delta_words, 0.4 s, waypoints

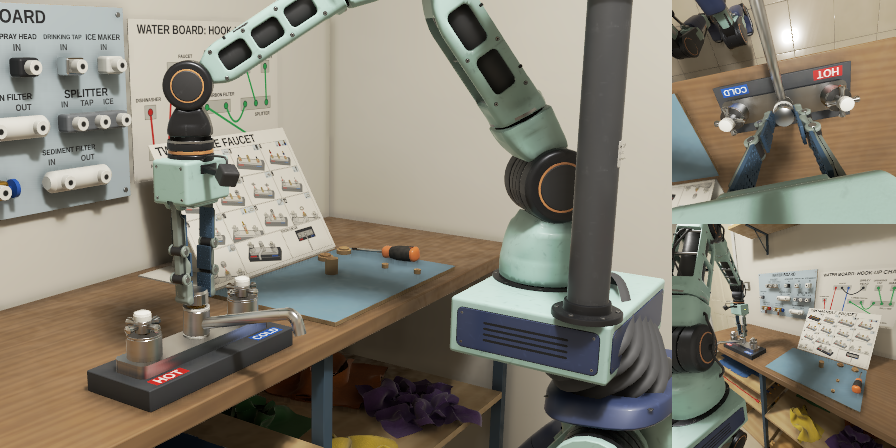R -197 343 1160, 1 100 0, -50 0 -87, 35. Base. Camera 467, 0 21 98, 100 -1 0

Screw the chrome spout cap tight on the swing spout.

R right 0 tipaway 1 cw 50 close 35 B500500500
